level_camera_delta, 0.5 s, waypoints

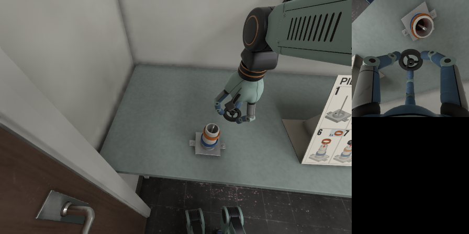R 179 392 312, 2 100 1, -40 -1 92, 48, tips 0 -32 146, 29 16 146, -28 15 146. Base. Camera 1365, 0 80 60, 100 0 0

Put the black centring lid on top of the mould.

R438490463499500501486t500510497i486493495m515493495 B500500500
